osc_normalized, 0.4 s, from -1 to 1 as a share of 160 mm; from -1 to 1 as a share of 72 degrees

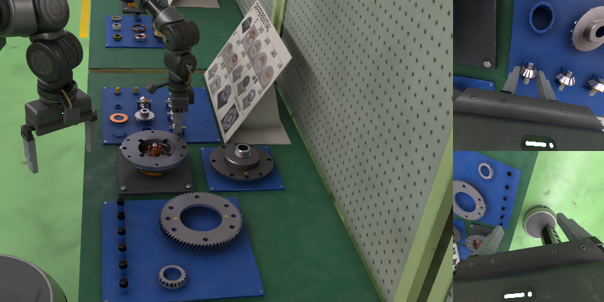R 420 -360 312, 0 0 -100, -73 -69 0, 110. L 590 249 33, 0 0 -100, -20 98 0, 35. Base. Camera 707 -1318 987, 2 83 -55, 100 3 9

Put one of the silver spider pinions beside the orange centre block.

[0.000, 0.000, 0.000, 0.000, 0.000, 0.000, -1.00, 0.002, -0.001, 0.143, 0.000, 0.000, 0.000, 0.44, 0.000, 0.000, 0.000]
